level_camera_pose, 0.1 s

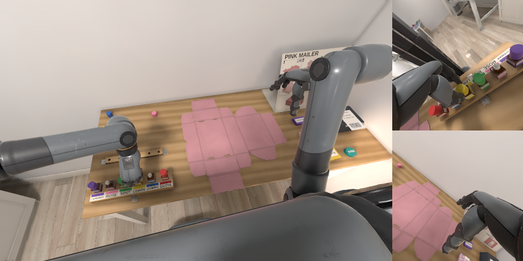R 291 392 387, 0 100 0, -21 0 98, 96, tips 17 -13 122, 29 106 123, 6 107 125, -18 107 121. L -233 620 201, -1 99 11, -17 -11 98, 9, tips 16 -29 123, 25 -64 125, 6 -45 63, -14 -43 56. Base. Camera 713, 0 83 55, 100 0 0
R573598347500600500479500598096t500500500i500500500m500500500r500500500 L442655300499599511483489598009t500500500i500500500m500500500r500500500 B500500500

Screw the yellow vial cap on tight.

L442655300504599510533490594000t504481494i499518493
